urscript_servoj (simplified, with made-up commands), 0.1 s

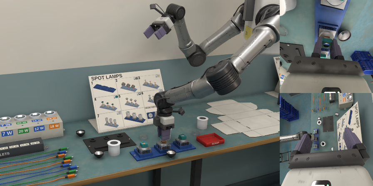R joints 45 4 -31 114 28 -94 19, 555 7 493, 63 50 -60, 56 -82 -10, 94. L joints 52 43 -90 85 63 -63 -103, 482 274 79, 0 0 -100, -48 88 0, 26. Torso joints 533. Base. Camera 478 1697 746, 8 -95 -31, -100 -8 1
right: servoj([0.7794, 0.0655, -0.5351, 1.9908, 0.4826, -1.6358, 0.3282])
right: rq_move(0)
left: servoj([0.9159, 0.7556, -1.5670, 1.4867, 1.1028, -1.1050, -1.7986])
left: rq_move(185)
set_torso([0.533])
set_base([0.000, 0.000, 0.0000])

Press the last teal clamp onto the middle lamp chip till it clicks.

left: servoj([0.9112, 0.7507, -1.5675, 1.4761, 1.1015, -1.0987, -1.8022])
left: rq_move(212)
set_base([0.000, 0.000, 0.0003])
